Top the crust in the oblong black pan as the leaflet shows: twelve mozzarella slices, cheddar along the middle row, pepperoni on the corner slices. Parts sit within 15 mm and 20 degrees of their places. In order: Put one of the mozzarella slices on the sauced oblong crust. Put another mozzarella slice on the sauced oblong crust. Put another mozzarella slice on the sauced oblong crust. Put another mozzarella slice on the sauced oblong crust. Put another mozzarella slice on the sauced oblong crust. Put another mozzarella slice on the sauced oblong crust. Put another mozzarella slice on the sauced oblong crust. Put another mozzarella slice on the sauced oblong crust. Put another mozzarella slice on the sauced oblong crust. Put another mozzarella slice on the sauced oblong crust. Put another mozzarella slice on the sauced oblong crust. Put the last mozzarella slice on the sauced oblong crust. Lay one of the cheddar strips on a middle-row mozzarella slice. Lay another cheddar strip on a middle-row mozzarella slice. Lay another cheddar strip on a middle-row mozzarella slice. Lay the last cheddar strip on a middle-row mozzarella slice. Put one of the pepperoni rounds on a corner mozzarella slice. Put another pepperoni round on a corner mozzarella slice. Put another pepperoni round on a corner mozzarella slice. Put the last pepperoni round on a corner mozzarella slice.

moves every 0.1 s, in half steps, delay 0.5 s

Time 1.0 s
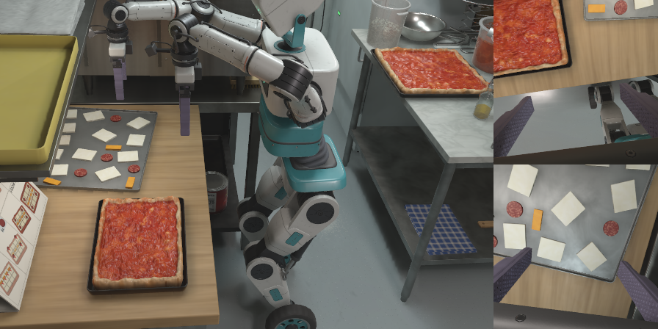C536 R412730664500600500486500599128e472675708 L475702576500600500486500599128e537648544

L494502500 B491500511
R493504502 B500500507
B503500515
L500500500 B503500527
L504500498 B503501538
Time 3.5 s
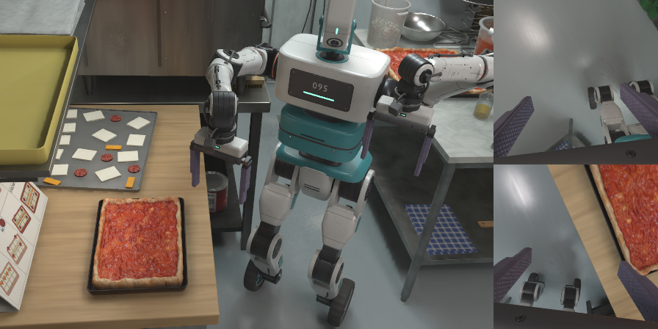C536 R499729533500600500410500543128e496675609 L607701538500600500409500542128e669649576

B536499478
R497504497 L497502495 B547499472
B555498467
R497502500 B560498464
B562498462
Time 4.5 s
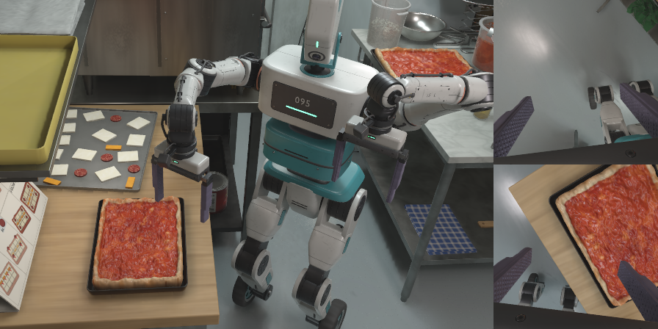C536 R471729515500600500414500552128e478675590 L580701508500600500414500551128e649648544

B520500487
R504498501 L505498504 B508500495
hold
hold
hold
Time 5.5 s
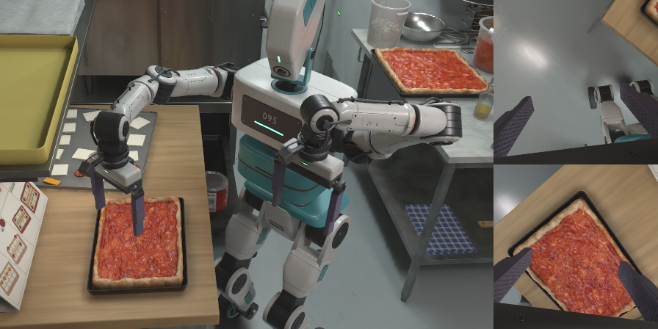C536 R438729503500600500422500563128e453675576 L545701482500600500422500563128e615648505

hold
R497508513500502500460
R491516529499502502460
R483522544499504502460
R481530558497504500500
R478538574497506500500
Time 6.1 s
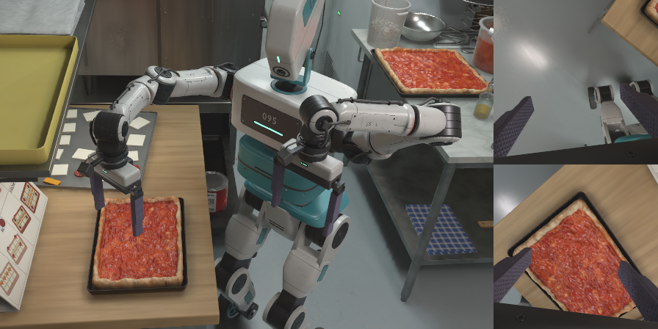C536 R438729503500600500422500563128e453675576 L544701482500600500422500563128e615649504

R475540587499508502460e438498592
R474540591499506502467e448500593
R475540592499506502500e455508594
R472538593499508502500e462512592
R472534593500508500500
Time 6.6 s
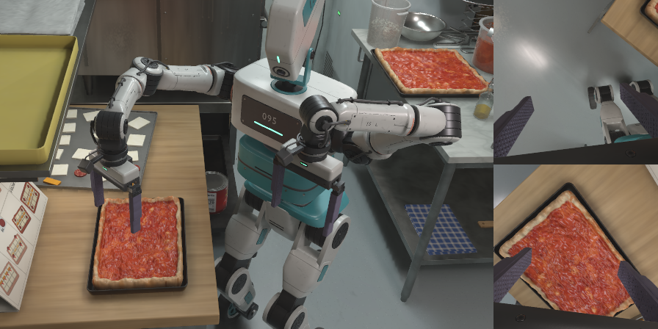C536 R435734512498600499424500565125e441674588 L544701482500600500422500563128e615649504

R474532594499506502500
R472530595499506502500
R471526594499506502500
R470524596499508502500e498522597
R471522597500508503500
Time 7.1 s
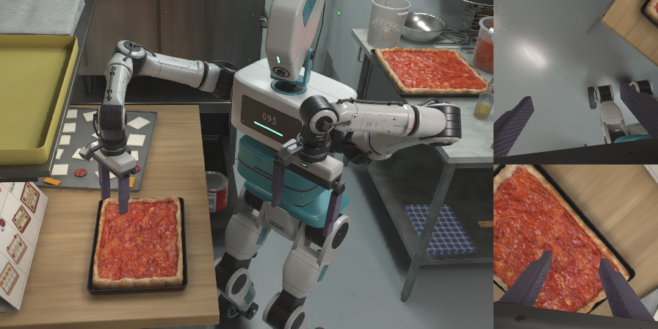C536 R427745537496600496429500570070e427675615 L544701482500600500422500563128e615649504

R471520597500508503500
R470516598500508503500
R470514598499506502500
R470518596499506502500
R471526591500508503500
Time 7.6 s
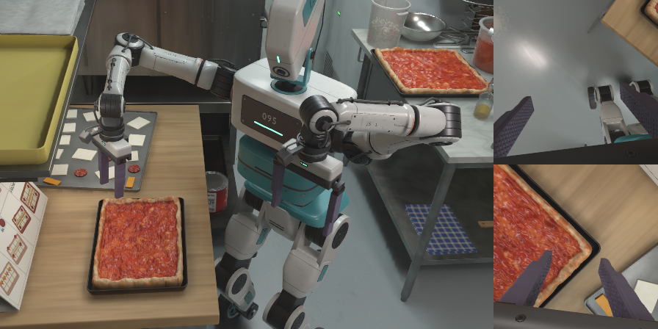C536 R419753563494600493434501575070e423681642 L544701482500600500422500563128e615649504

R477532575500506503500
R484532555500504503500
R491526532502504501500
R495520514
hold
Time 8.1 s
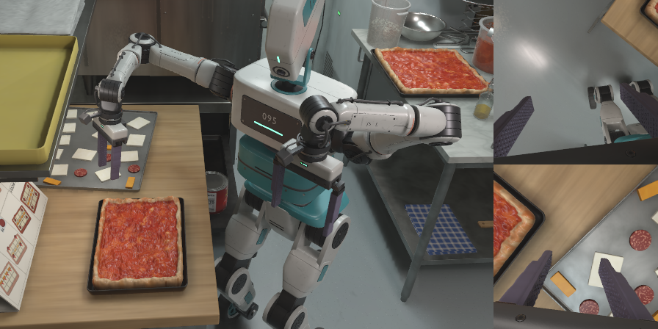C536 R411758590491599492439501579070e429693670 L544701482500600500422500563128e615649504

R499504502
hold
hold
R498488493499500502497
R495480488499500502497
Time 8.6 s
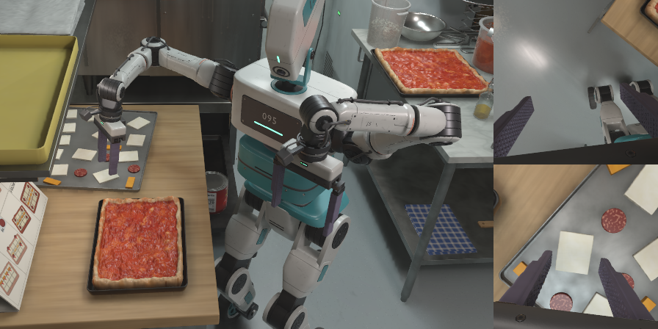C536 R408766603489599492442500581070e436700681 L544701482500600500422500563128e615649504

R490488478500502500500
R487502470
R490512478
R495514490
hold
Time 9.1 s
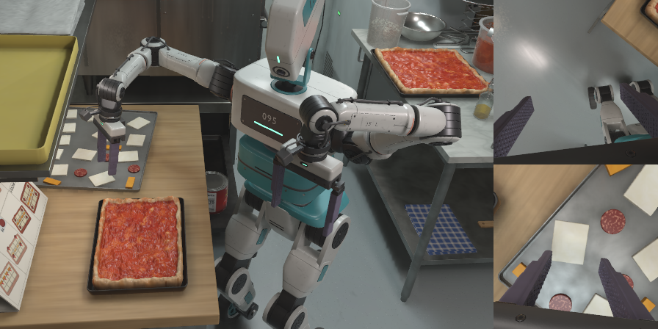C536 R407764602488599492442500581070e435700681 L544701482500600500422500563128e615648504

hold
R500500500
hold
R500502500
R500506500
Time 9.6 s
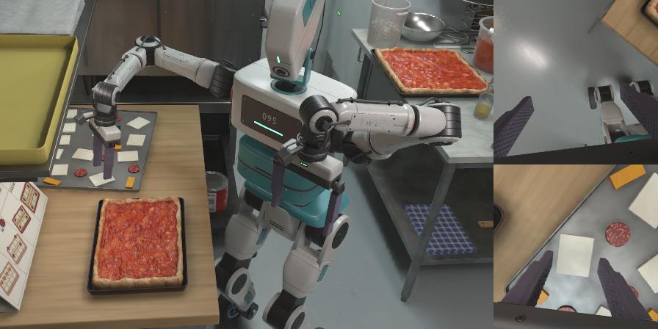C536 R405766598489599492443500582067e432697676 L544701482500600500422500563128e615648504

R500510500
R500510500
R500510500
R498512499
R498512499500498500500
R500512500
R500510500
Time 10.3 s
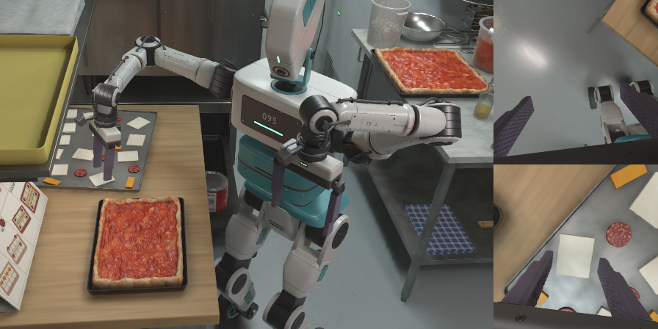C536 R405767598489599492443500582067e432698676 L544701482500600500422500563128e615648504

R500510500
R500512500
R500512500
R500512500
R500512500
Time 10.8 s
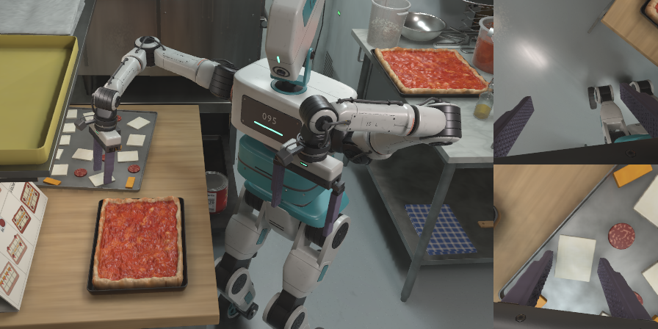C536 R405770597489599492442500581067e432698675 L544701482500600500422500563128e615648504

R500500500
hold
hold
hold
hold
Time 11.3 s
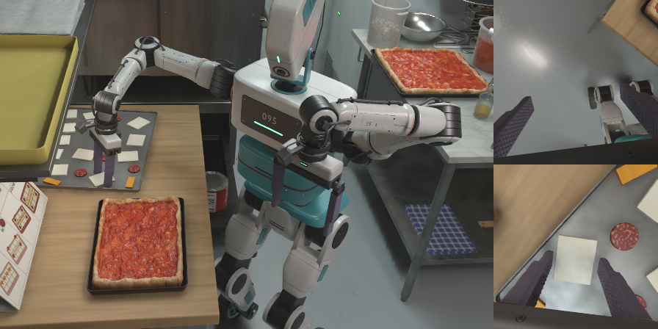C536 R405773597488599492442500581067e432698675 L544701482500600500422500563128e615648504

hold
R502500501500500500497
R503498500
hold
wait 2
R500500500500500500497
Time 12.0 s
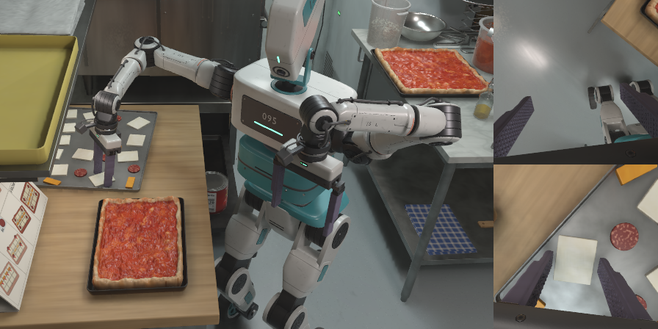C536 R405773597489599492442500581067e432698675 L544701482500600500422500563128e615649504

hold
R500500500500500500497
hold
R500500500500500500497
hold
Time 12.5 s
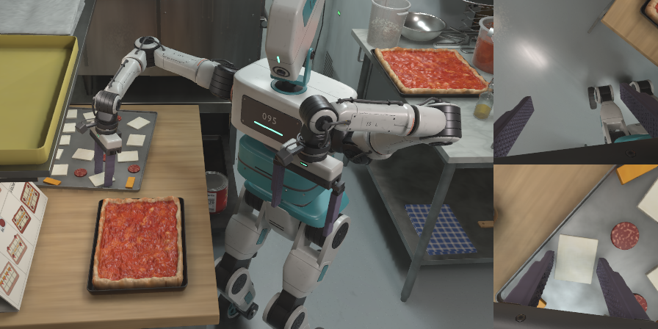C536 R405773597489599492442500581064e432698675 L544701482500600500422500563128e615648504

R500500500500500500497
hold
hold
R500502500500500500497
hold
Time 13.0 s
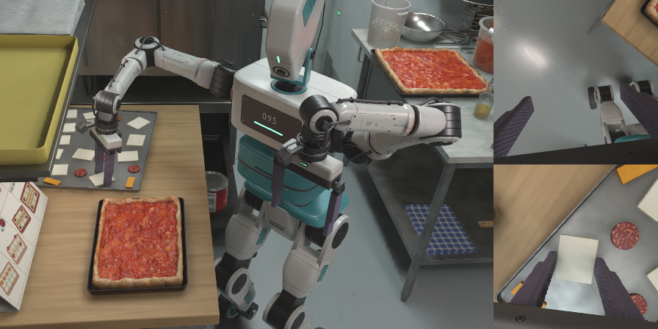C536 R405772597489599492442500581056e432698675 L544701482500600500422500563128e615648504

hold
R500502500500500500497
hold
hold
hold
R500500500500500500497
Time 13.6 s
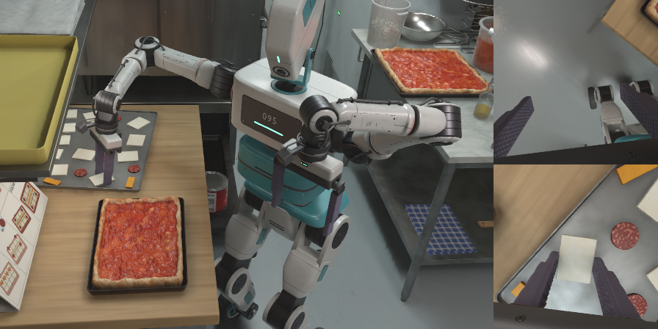C536 R405772597488599492442500581051e432698675 L544701482500600500422500563128e615648504

R500500500500500500496
R500500500500500500508
R500500500500500500508
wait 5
R499486502
R498468499
R505452486500492500500
R509444471500482500500
R516450442500476500500
R523466419501472498500
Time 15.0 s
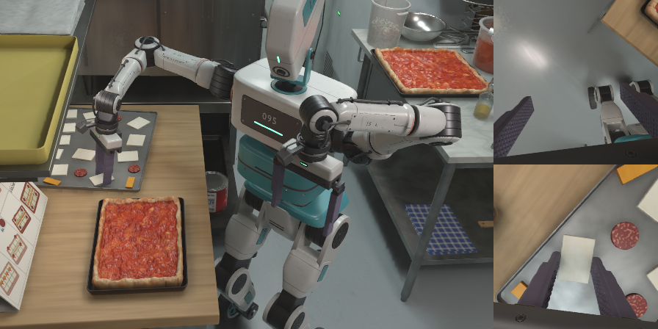C536 R405772597488599492442500581046e432698675 L544701482500600500422500563128e615648504

R528482407501470498500
R530494402498470499500e475464420
R530500402497470500500
R529498400499472502500
R529500400499472502500
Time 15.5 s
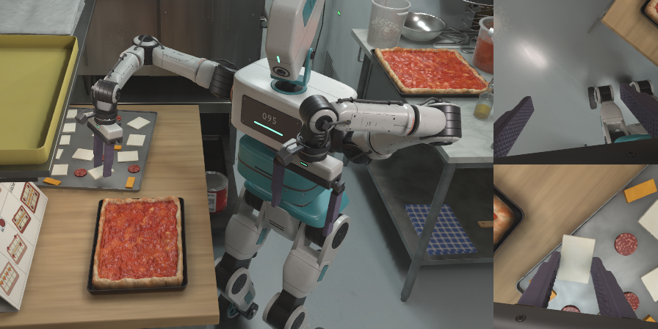C536 R407760591489599490433500574047e429695671 L544701482500600500422500563128e615648504

R529500400497470500500
R529500403497470500500
R529500403497470500500e506490407
R529500400500470500500
R529500400499472502500
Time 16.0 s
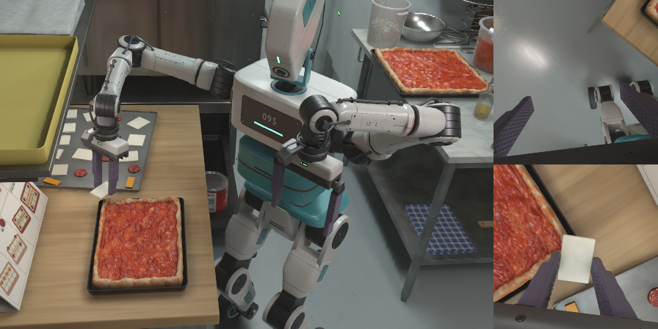C536 R415758564493599489415500553047e422686646 L544701482500600500422500563128e614649505

R530500402497472500500
R529498403497470500500
R529502403499470502500
R526504406499472502500e547510406
R522510421499476502500
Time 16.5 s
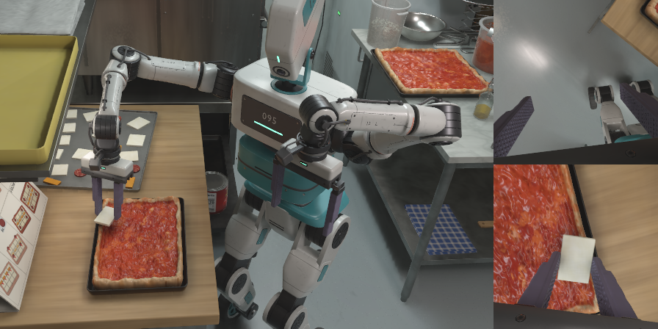C536 R423758536497599487403500526047e423684620 L544701482500600500422500563128e615648504

R516516439499482502500
R509518463497488500500
R502516483497492500500
hold
R498502499
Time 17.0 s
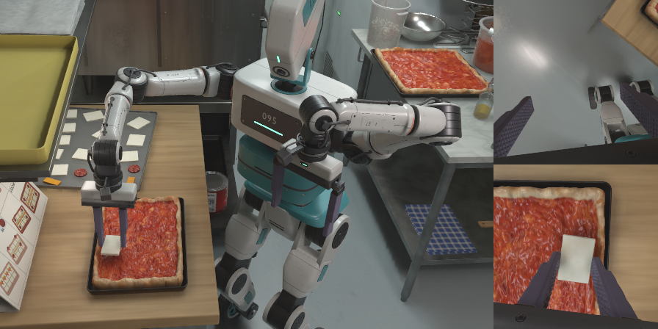C536 R431759509501599487400501498047e433687593 L544701482500600500422500563128e615648504

hold
hold
R500510500
R500518500502500501513
R500516500
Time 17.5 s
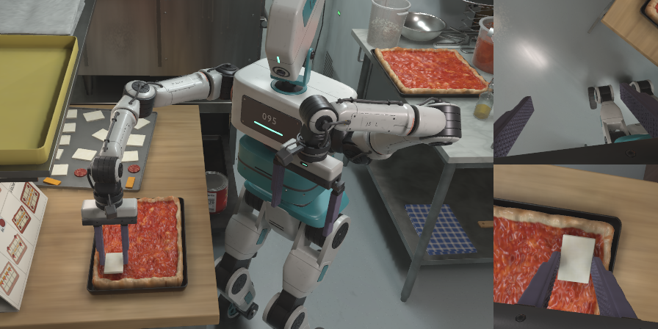C536 R433763500502599486401501487047e439691584 L544701482500600500422500563128e615649505

R500508500
hold
hold
hold
hold
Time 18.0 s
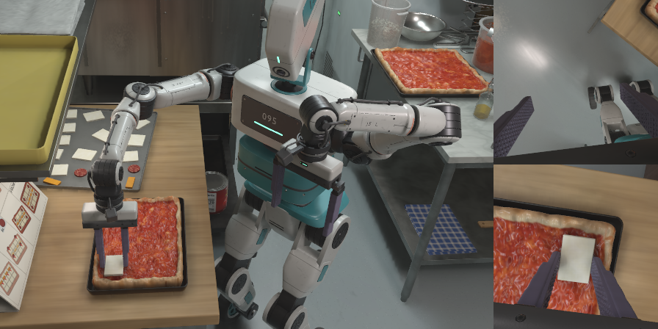C536 R433765500502599487401500487047e439692584 L544701482500600500422500563128e615649504

hold
R499484502
R498470506500502500500
R498466527500510500500
R495472551502520501508e468466549
R490482579503528500500
R490492597504532498500
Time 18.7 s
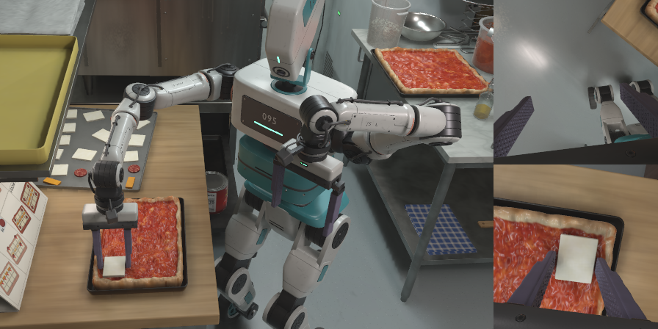C536 R433765500502599487401500487059e439692584 L544701482500600500422500563128e615649504

R489500604504534498500
R489500604504534498500
R489500604504534498500e473486588
R489502604505534497500e480488586
R489500604505534497500
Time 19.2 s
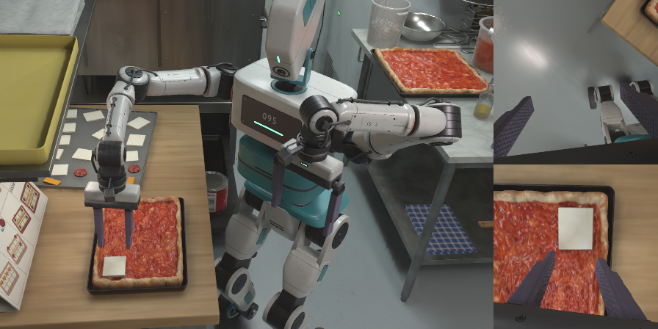C536 R432758514499599487400499504060e432686595 L544701482500600500422500563128e615648504

R487500606505534497500
R486500604505534497500
R486502604505534497500
R487502603504534498500
R489502604504534498500
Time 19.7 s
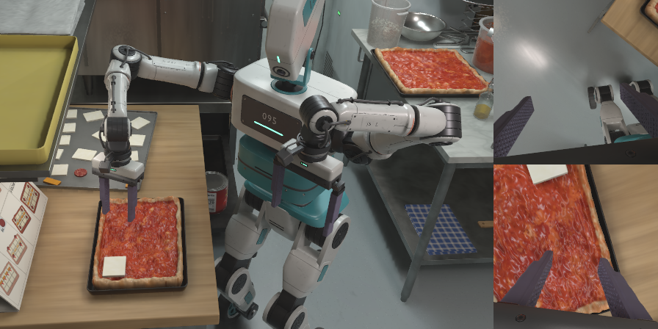C536 R429758542496599490407500536068e423682620 L544701482500600500422500563128e615649504

R489500604504534498500
R487500606505532497500
R486504604505532497500
R486512602504534495500
R487520600503534497500
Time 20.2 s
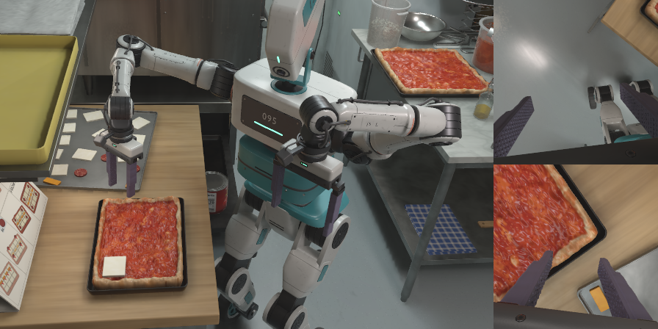C536 R426758571496600494423500564068e422685647 L544701482500600500422500563128e615649504

R488524601503534497500
R488522601503534497500
R488518599504532498500e562552562
R491514583504528498500
R493512563503522497500
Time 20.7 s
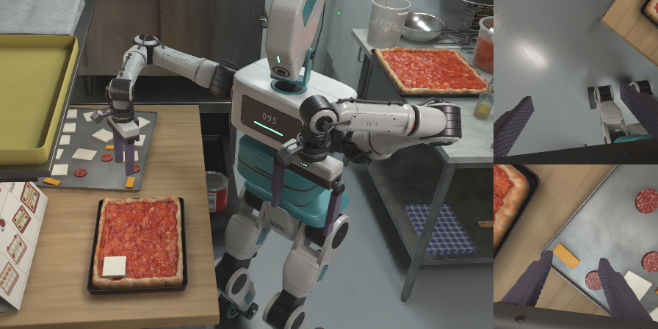C536 R422760599497600497447501585068e430695673 L544701482500600500422500563128e615649504

R494510543503514497500
R496510523501508498500
R499506510
R500502503
R500500500502500501500
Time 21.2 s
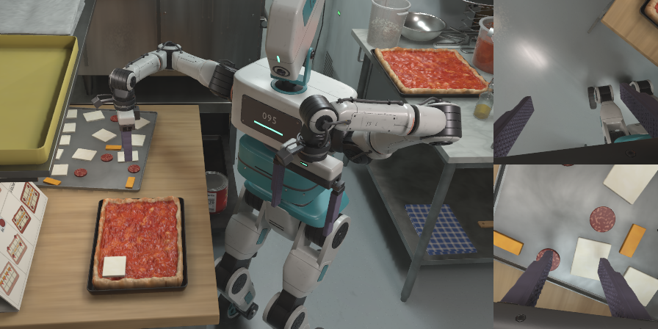C536 R420765624499600499474501597068e447709692 L544701482500600500422500563128e615648504

hold
hold
R498514499
R498526499500500500497
R498526499
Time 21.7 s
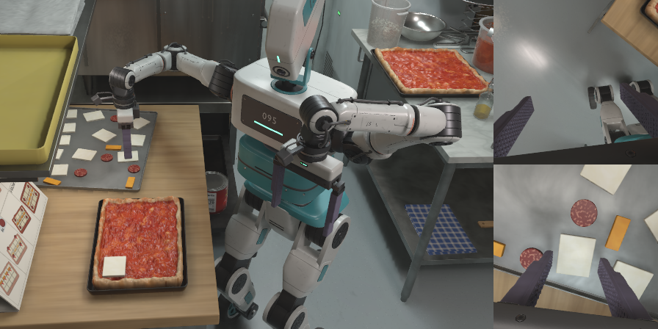C536 R419767629500600500480500598068e452712696 L544701482500600500422500563128e615648504

R500522500
R500514500500500500497
R500508500
R500504500500500500497
hold
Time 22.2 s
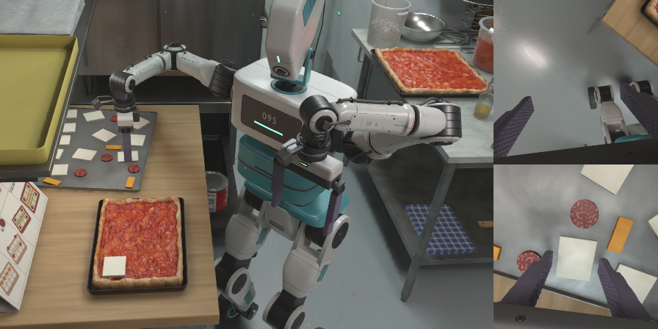C536 R419770629500600500480500598066e452711696 L544701482500600500422500563128e615648504

R500500500500500500497
hold
R500500500500500500497
Re502506501
hold
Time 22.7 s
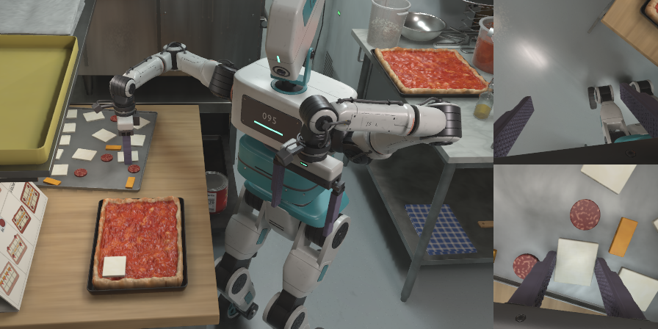C536 R419773629500600500480500598058e452711696 L544701482500600500422500563128e615648504

R500500500500500500497
hold
hold
R500500500500500500497
hold
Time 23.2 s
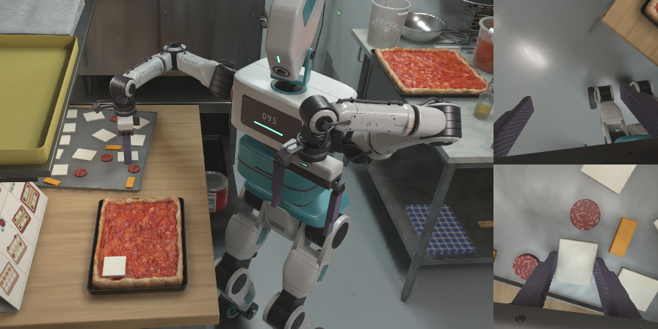C536 R419773629500600500480500598053e452711696 L544702482500600500422500563128e615648504

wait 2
R500500500500500500497
R500500500500500500496
R500500500500500500508
hold
R500500500500500500508
hold
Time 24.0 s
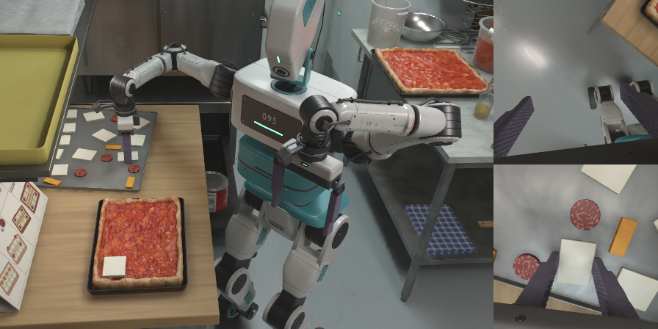C536 R419773629500600500480500598049e452712696 L544701482500600500422500563128e615649504

hold
R500500500500500500508
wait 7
R500486500
R500470497
R501462477500490500500
R505462454500478500500
R508470427500470500500
R511480409500464500500
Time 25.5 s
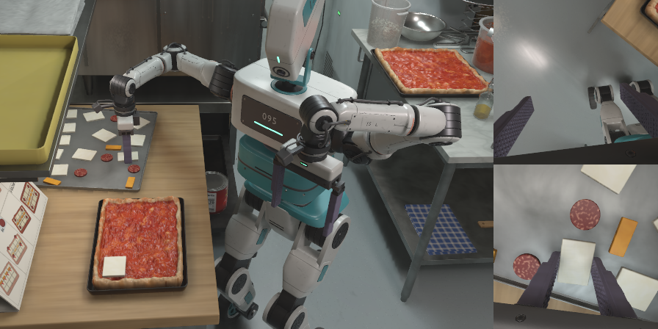C536 R419773629500600500480500598047e452712696 L544701482500600500422500563128e615649504

R510482403498462499500
R510478403498464499500
R510476403498464499500
R512480401499464502500e456448411
R512488401499464502500e464450407
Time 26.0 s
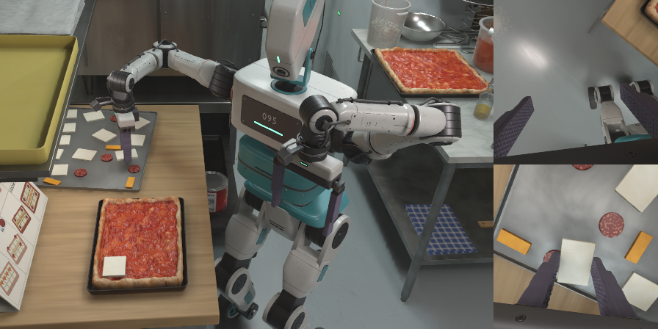C536 R420764616500600501463499593047e444706690 L544701482500600500422500563128e615649504

R510496400497462500500e472456404
R510500400498462499500
R510500400498464499500
R513500400497464500500
R513500400497464500500
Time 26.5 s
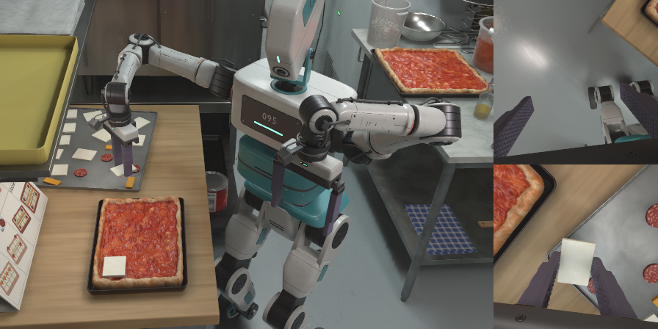C536 R423758589500600501433499574047e427692666 L544701482500600500422500563128e615648505

R510500400499464502500
R510500400499464502500e512492404
R510500400497462500500e518494407
R509500402497462500500
R509502402499464502500
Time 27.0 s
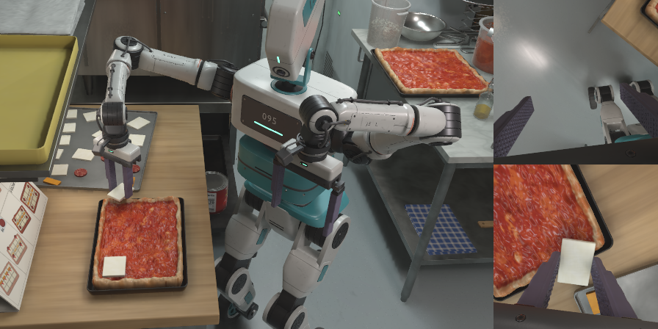C536 R426758562501600501411500546047e422683638 L544701482500600500422500563128e615648505

R509506404499466502500
R507512419499470502500
R504518440499476502500
R501520466497484500500
R498518485497490500500
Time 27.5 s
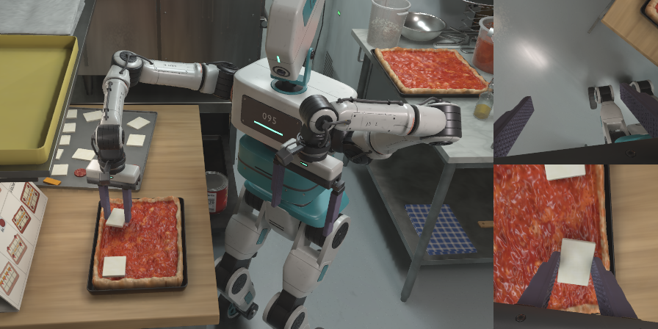C536 R429758534501600501401501512047e426682611 L544701482500600500422500563128e615648504

R498510496499496502500
hold
hold
hold
hold
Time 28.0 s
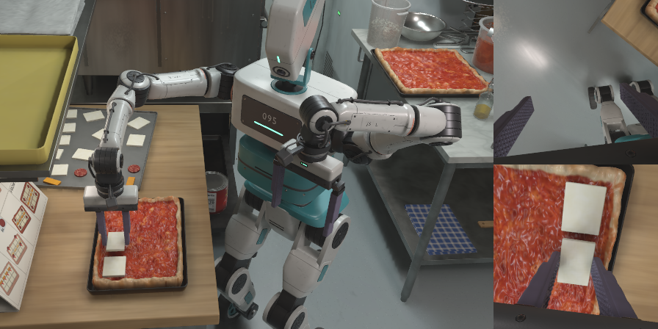C536 R431763517501600501401501489047e434687592 L544701482500600500422500563128e615648504

hold
R498508499
R498516499500500500513
R500516500
R500510500
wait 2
